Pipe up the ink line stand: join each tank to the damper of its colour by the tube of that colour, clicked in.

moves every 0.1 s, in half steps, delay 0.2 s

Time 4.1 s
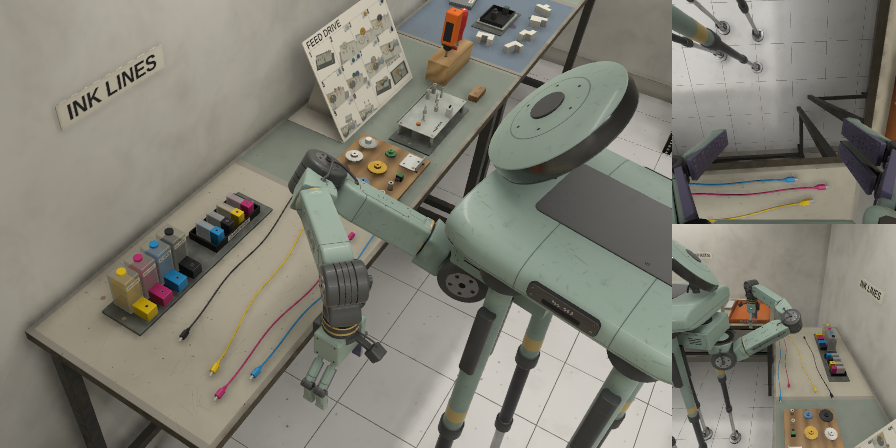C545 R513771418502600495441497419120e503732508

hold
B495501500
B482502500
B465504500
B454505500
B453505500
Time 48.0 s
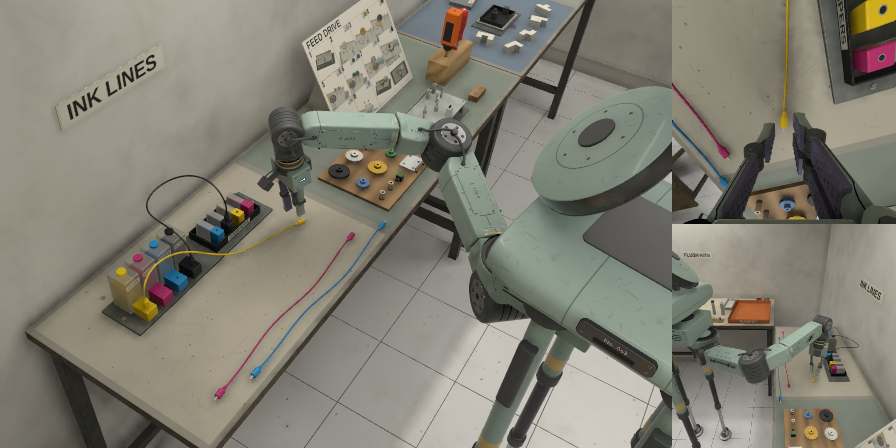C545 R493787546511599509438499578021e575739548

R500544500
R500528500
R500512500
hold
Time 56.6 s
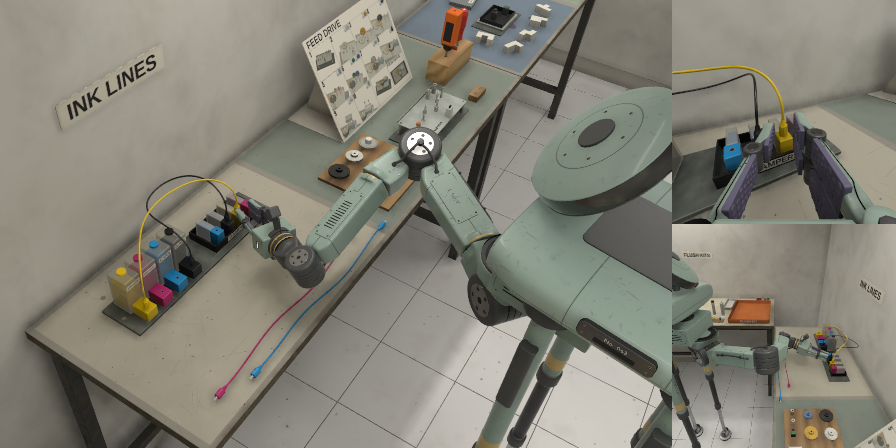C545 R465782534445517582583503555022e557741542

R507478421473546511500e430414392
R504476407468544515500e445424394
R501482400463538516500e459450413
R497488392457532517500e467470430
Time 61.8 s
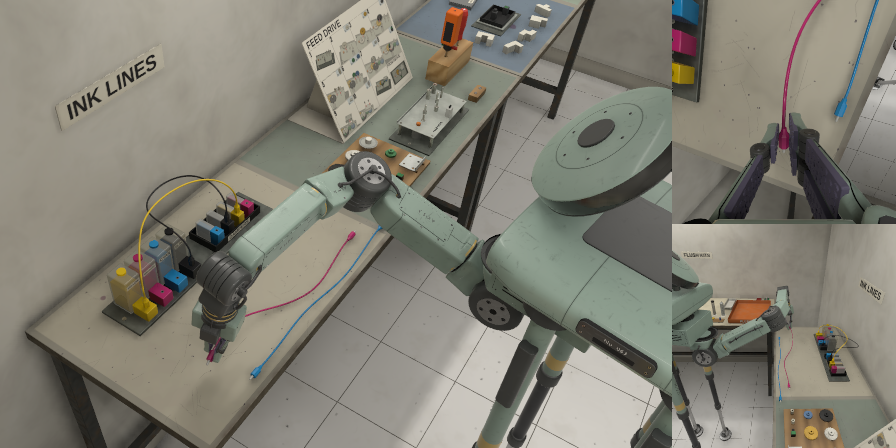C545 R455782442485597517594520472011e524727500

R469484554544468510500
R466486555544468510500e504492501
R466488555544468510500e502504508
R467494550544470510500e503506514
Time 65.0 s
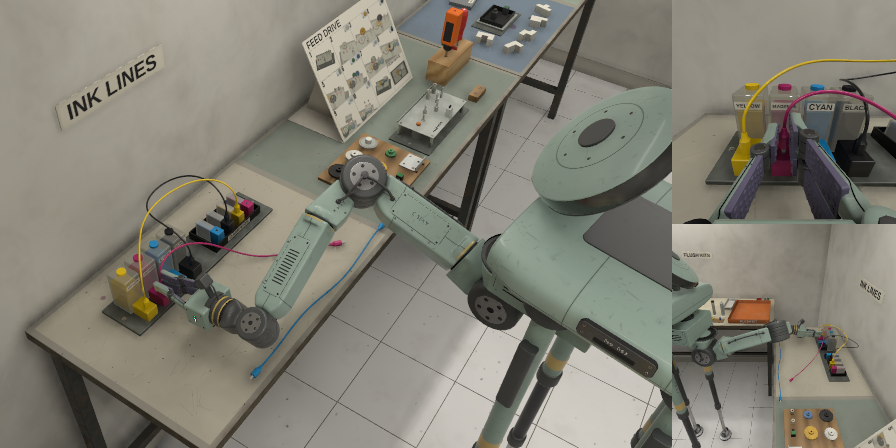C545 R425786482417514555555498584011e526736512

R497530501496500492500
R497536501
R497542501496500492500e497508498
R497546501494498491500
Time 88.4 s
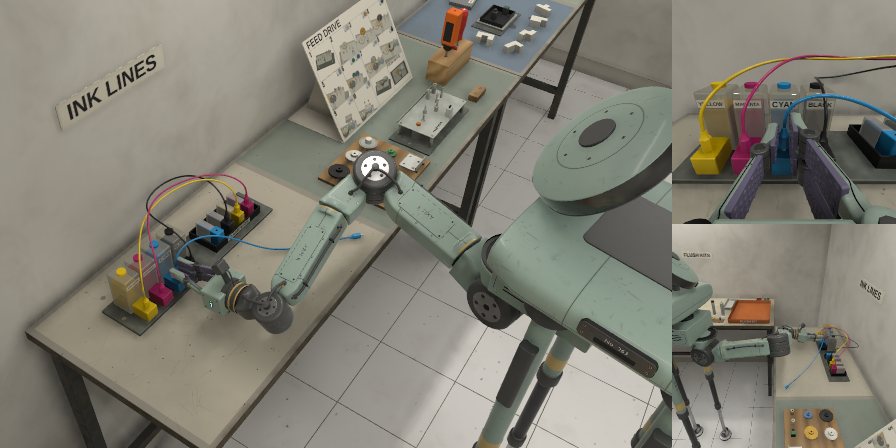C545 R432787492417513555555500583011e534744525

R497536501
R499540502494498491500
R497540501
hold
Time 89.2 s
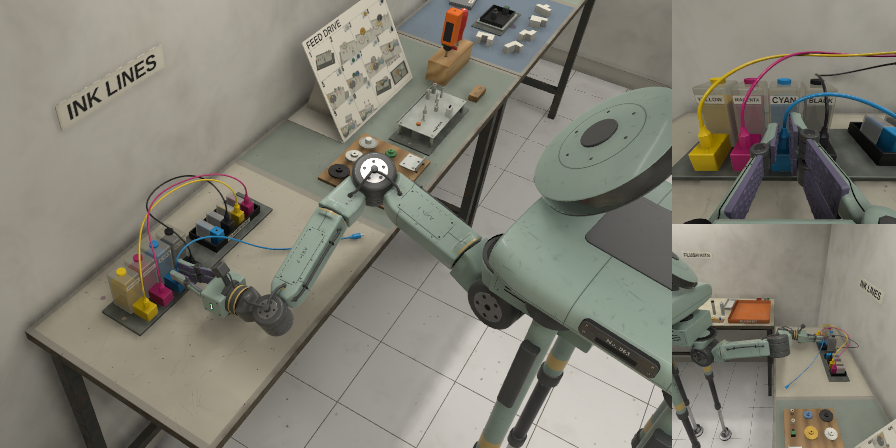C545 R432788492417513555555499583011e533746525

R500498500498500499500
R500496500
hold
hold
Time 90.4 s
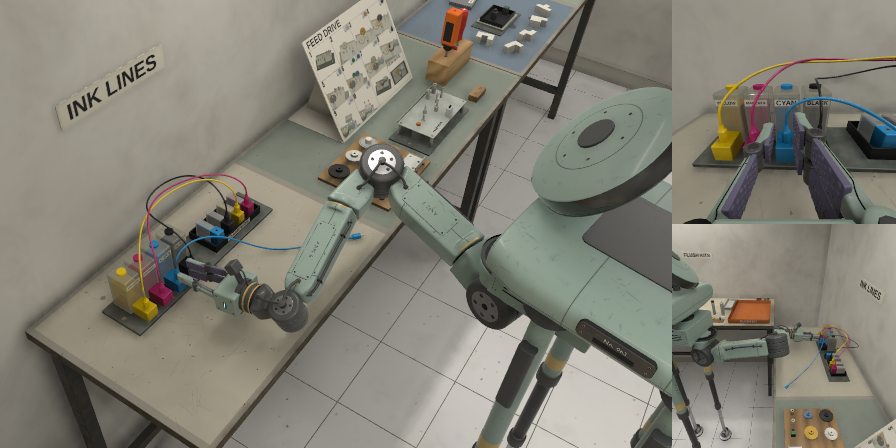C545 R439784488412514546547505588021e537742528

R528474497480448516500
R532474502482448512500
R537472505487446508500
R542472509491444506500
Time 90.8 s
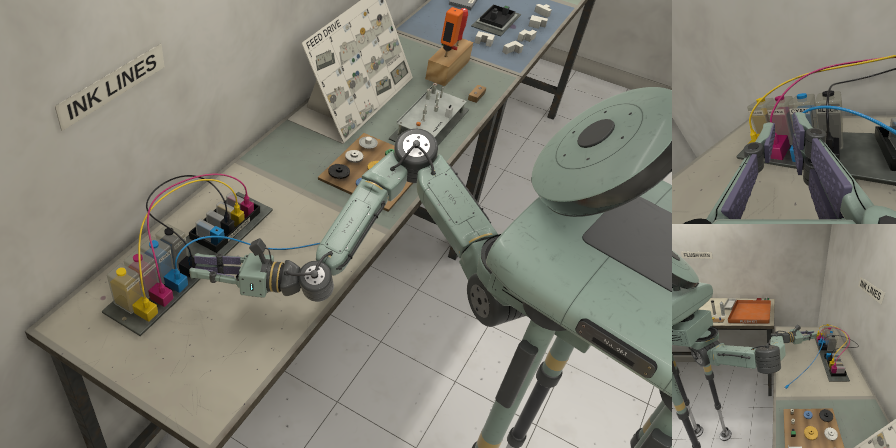C545 R444779487402508518519521596021e558742542

R548472515496442502500
R552474520501444496500
R558476529505444489500
R565480533510446485500
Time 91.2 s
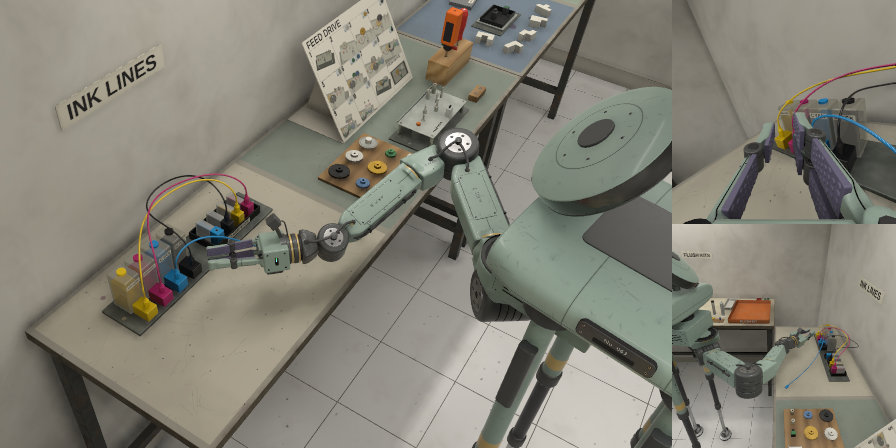C545 R454772489403504475477527593021e583748552

R569484541516450479500
R571488542519454474500
R574490544524460470500
R576494548528466465500
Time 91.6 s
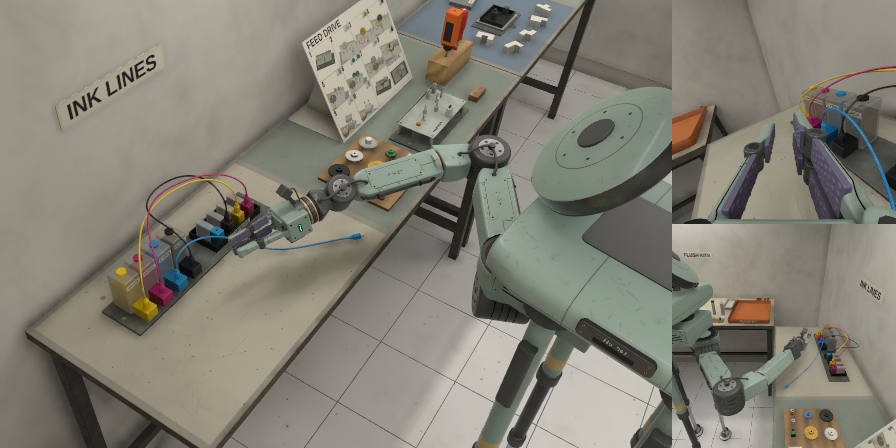C545 R467768496420519444449525582021e602754554

R578498552533472462500
R575502550534478460500
R574506551535486458500e507422471
R571508552536492459500e505446477
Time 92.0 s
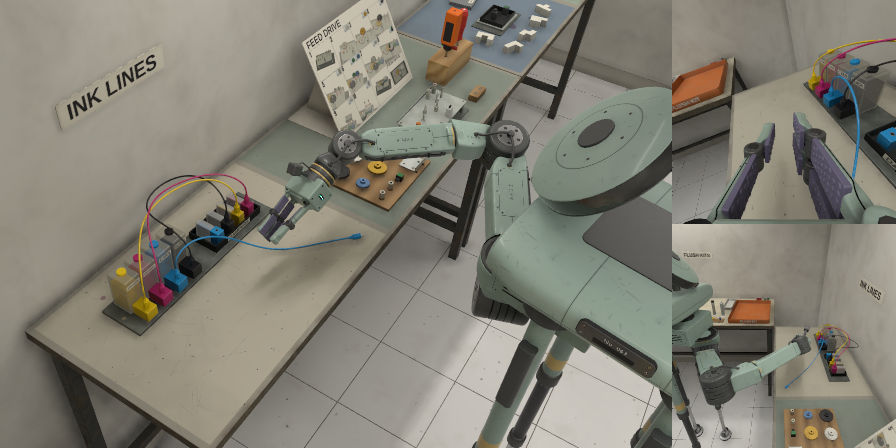C545 R483767506442549435437524574021e609740550

R568510552538496458500e500458481
R566514548538500458500e497464483
R563516546538506458500e494466484
R560516544539510459500e492472487
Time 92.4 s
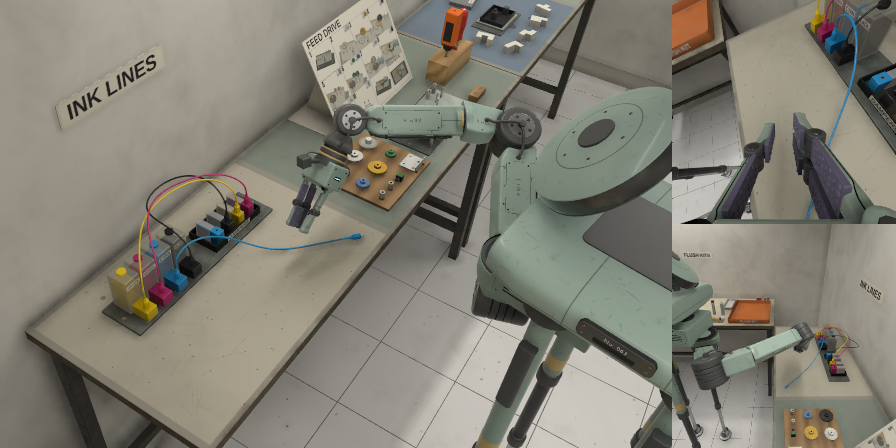C545 R498769516464578449440523577021e610728545

R555518544538512460500e485478490
R552518541538514460500e481482492
R552520541538518460500e479488496
R551522539537520462500e477494499
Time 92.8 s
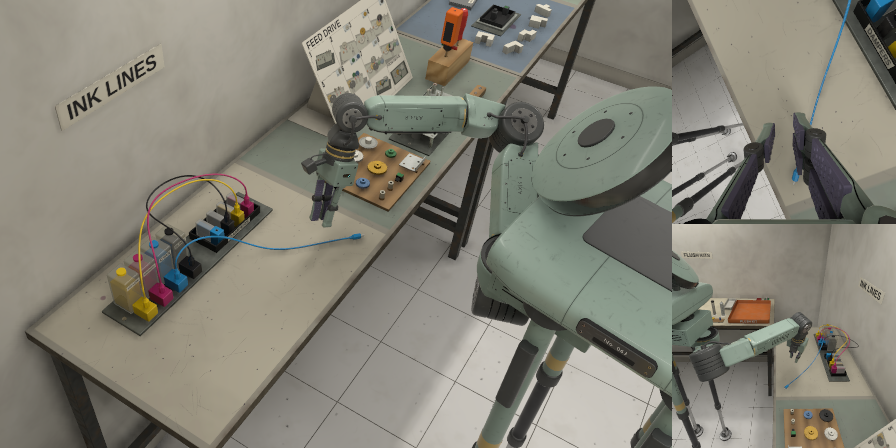C545 R510773524485595474452516586021e609722543

R553530540534522467500e484508506
R553538540530520472500e490524515
R541540532519512482500e499542523
R526538519e503550524
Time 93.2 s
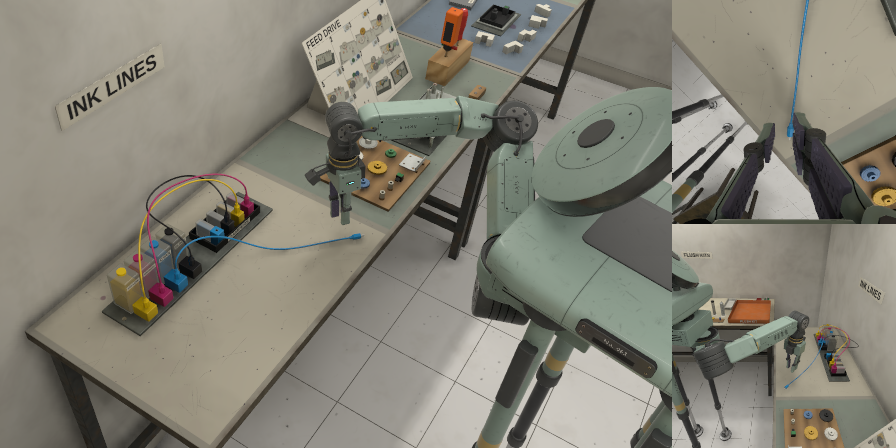C545 R521778532508600499468504595021e606721543

R511526509502502497500e503536517
hold
R500500500
hold
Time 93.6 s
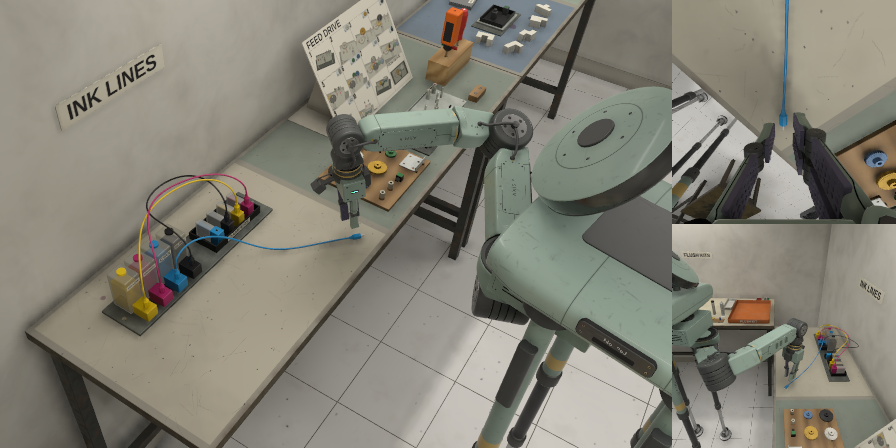C545 R525784536514599504472500596021e606730547

R500504500
R501522498
R503542499
R503554499
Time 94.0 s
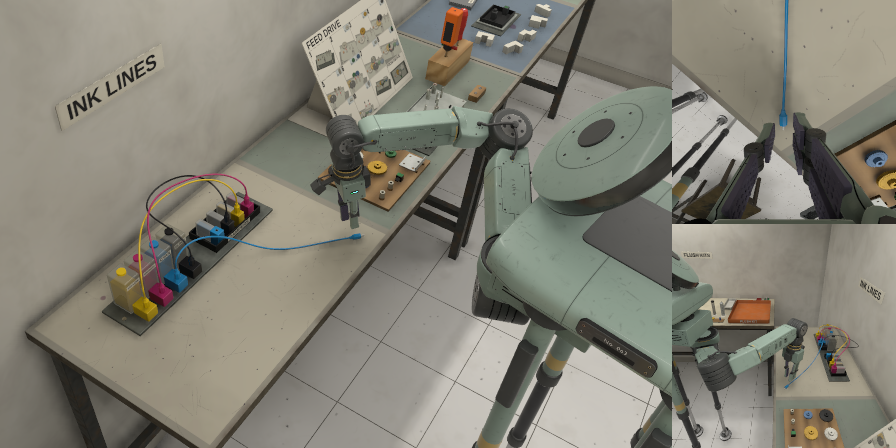C545 R525785536514599504472500596021e606730547

R503556499
R500544500
R500528500
R500512500
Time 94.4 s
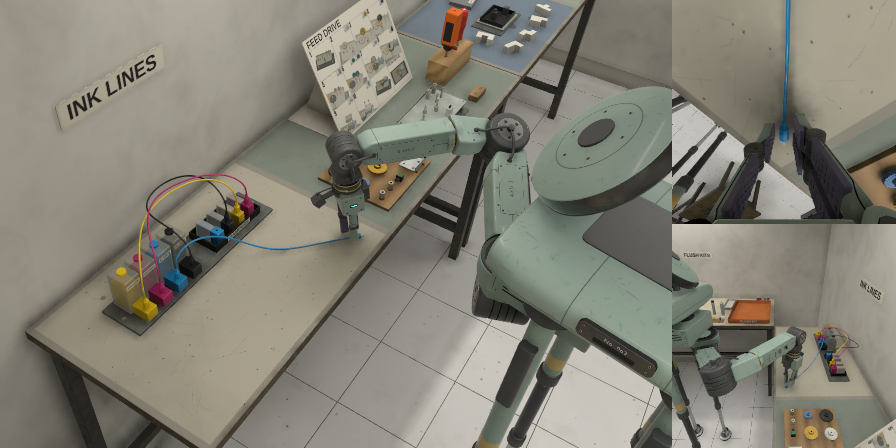C545 R526796536514599504472500596021e606734549

hold
hold
R500502500500500500478
hold
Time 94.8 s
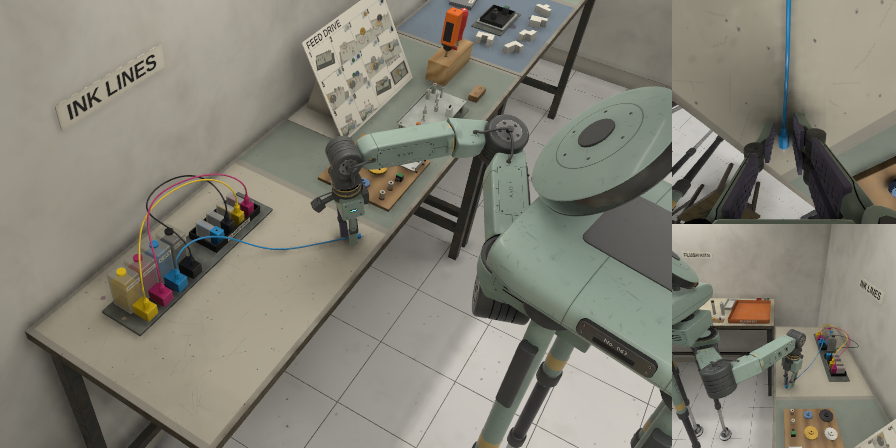C545 R526798536514599504472500596021e606736549

hold
hold
hold
hold
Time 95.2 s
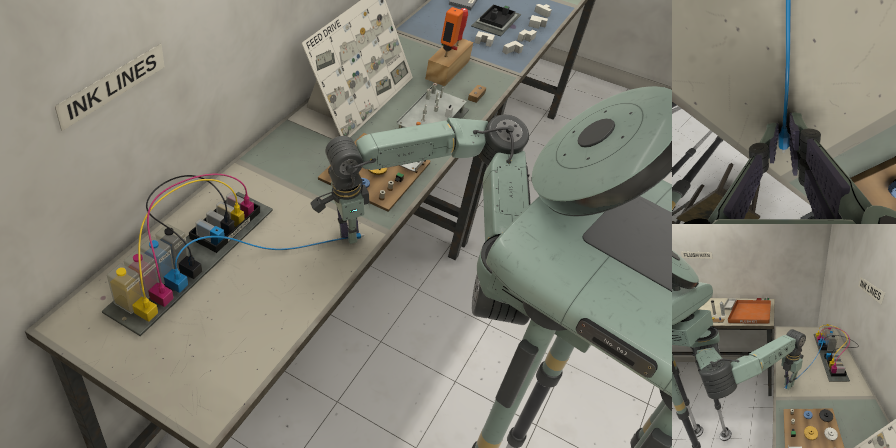C545 R526798536514599505472499596013e607736549

hold
hold
hold
hold
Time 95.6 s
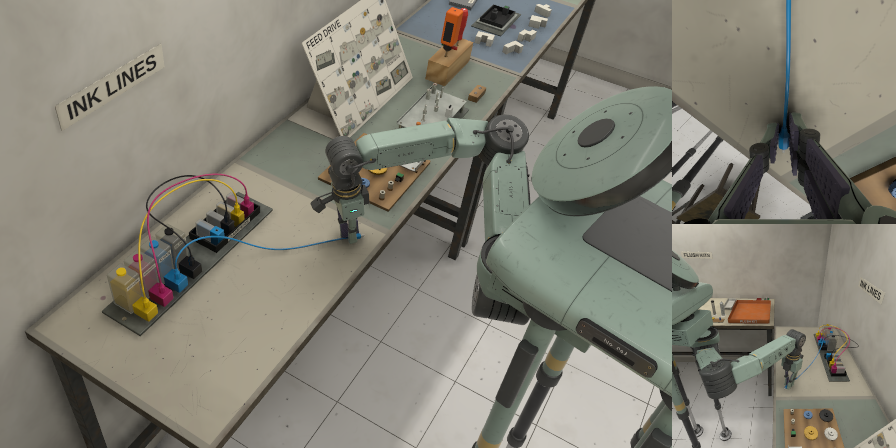C545 R526798536514599504472500596012e607736549

R494478498
R488452497
R474418495501502503500
R466398494503504507500
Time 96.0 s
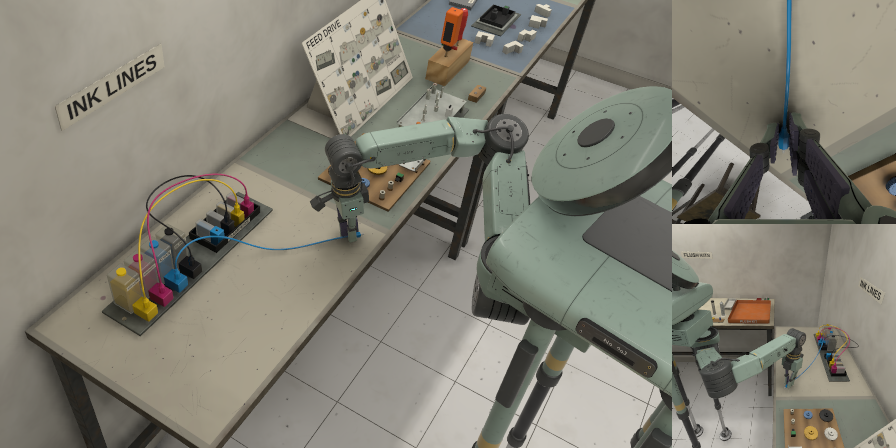C545 R525795536514599504472500596012e606735549

R455384492505510518500
R446378491508516527500e488468485
R440382489512520537500e490486493
R437388490515524543500e493486493
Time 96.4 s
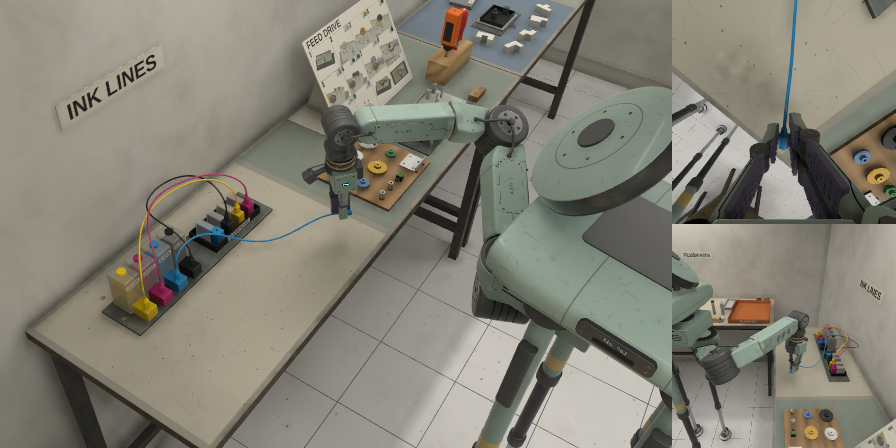C545 R518774534506600506477495597012e603727546

R433396489515526546500e488494497
R432406486515526546500e479496498
R426416485514528548500e467504502
R425426486514528548500e468500501
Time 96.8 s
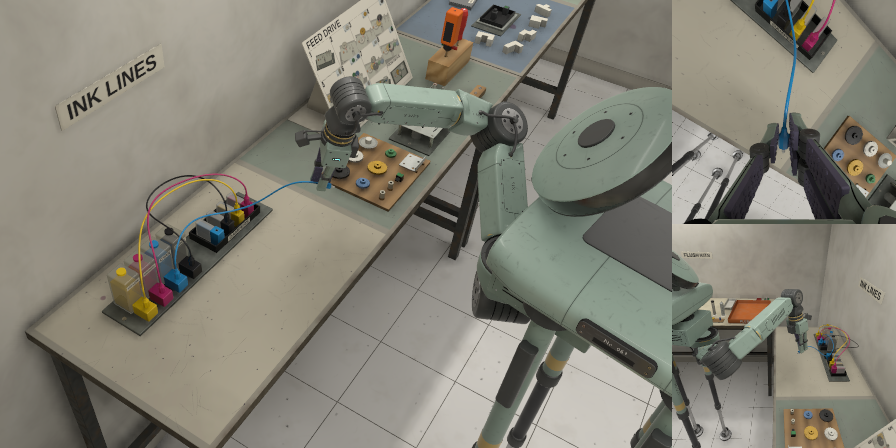C545 R505751532479596517497481598012e600723544

R428442486515526546500e463506502
R426450485517526547500e460508502
R427462483516526549500e452518504
R431474485515526546500e453516502
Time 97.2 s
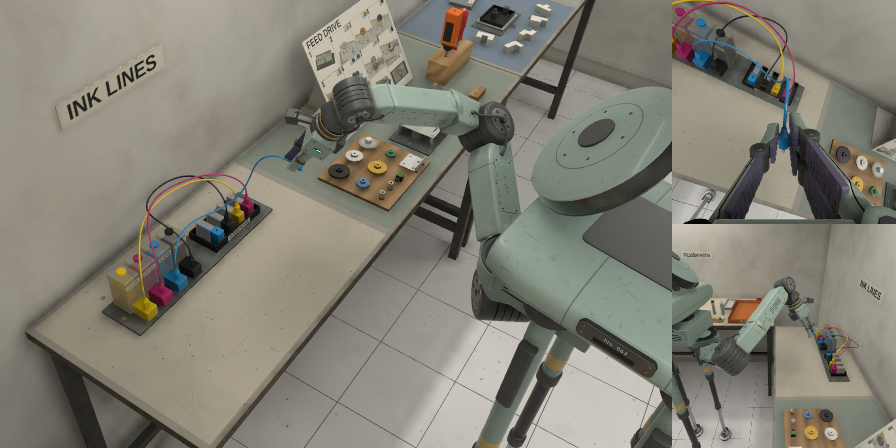C545 R490737529454582534523475594012e593723544

R432488486515526546500e445526504
R435500486515526546500e442524500
R437512487515526546500e447516496
R443522489515526546500
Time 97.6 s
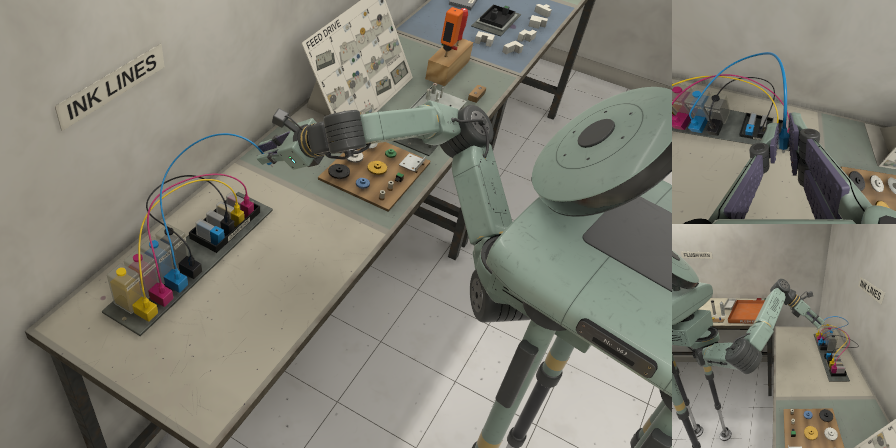C545 R475732526439560552548477584012e583727545

R447534489515526546500
R452548490515524543500
R452568492512522539500
R451590494511518534500e424526477
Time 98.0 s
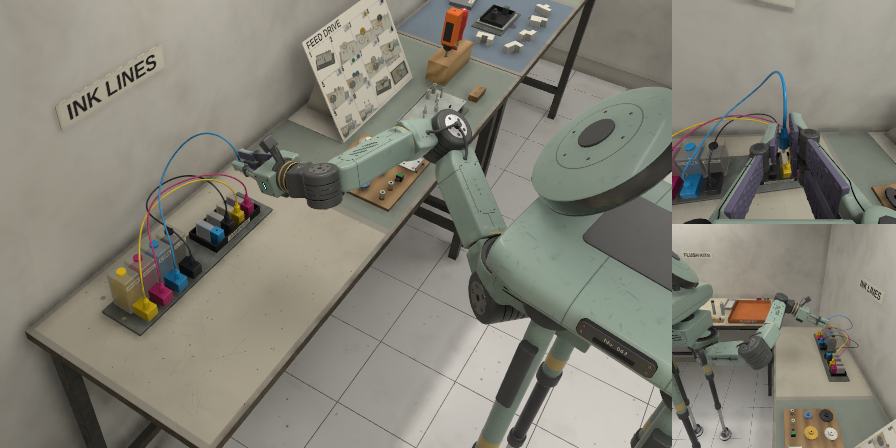C545 R463738524435533569569488571012e571729543

R454612496507512522500e433538482
R463620502e448552492
R472618506e463540495
R480606508e474520492
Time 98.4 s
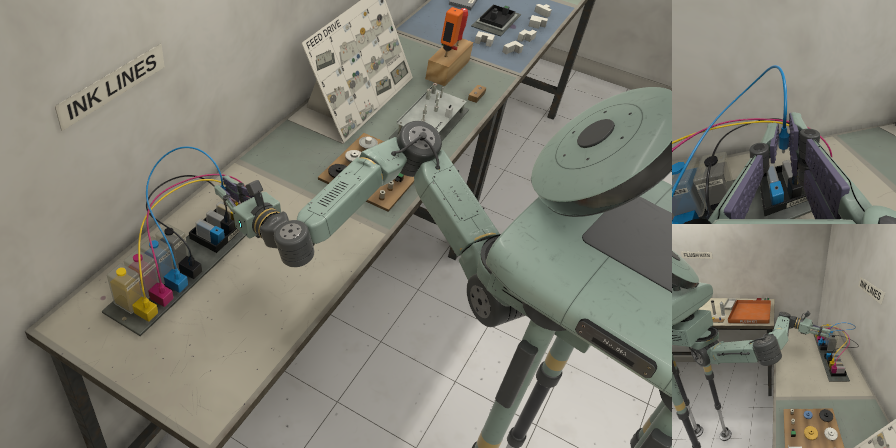C545 R454758523439514578578498562012e556735539

R487580508e481514492
R492554509
R498524506
hold
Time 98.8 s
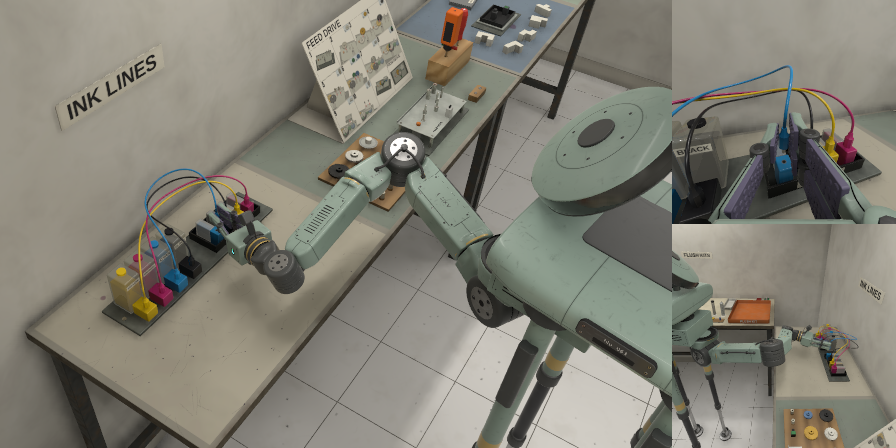C545 R450777524439514578578498562012e550741537

R500500500
hold
hold
hold
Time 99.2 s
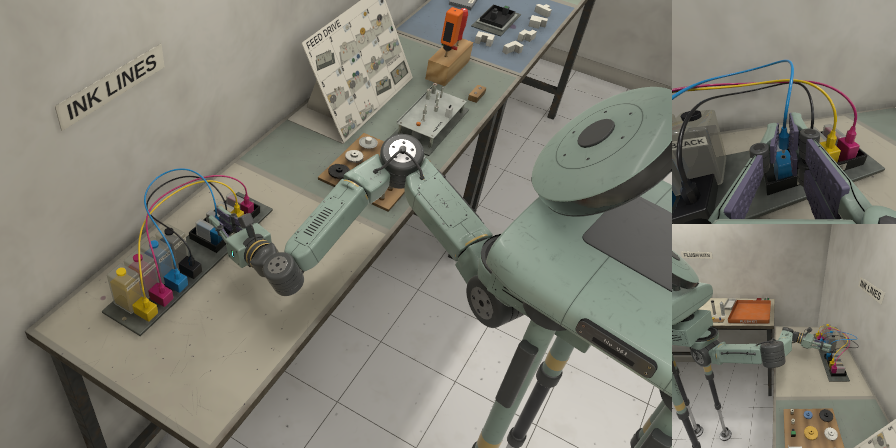C545 R450779525439515577578498562012e549743537

R500506500e498494496
R499512502e496490495
R498514503e496486492
R498512503e496486492
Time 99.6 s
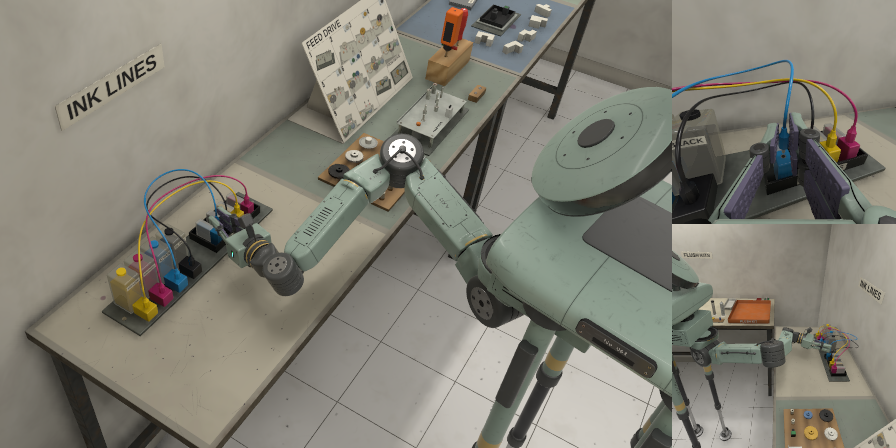C545 R450780525439515577578498562012e549742537

R499512502e496494495
R499512502
R499514502
R499518502
